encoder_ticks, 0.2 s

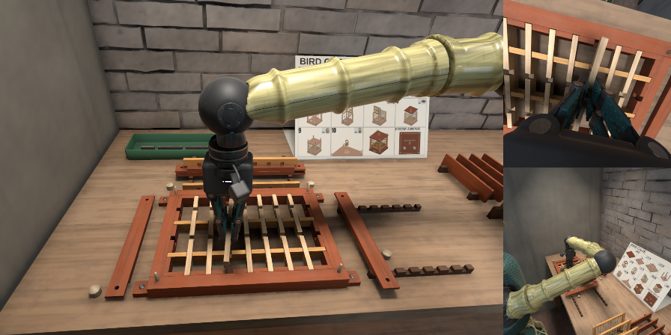R joints 112 21 80 113 -66 -80 -80, 560 100 57, -9 1 -100, 21 98 -1, 8. Torso joints 409. Camera 190 154 450, 80 -20 -57, -21 -98 4
3322,2288,2955,3335,1293,1136,1134,8,409

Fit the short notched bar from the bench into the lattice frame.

3311,2288,2960,3338,1278,1130,1097,0,408
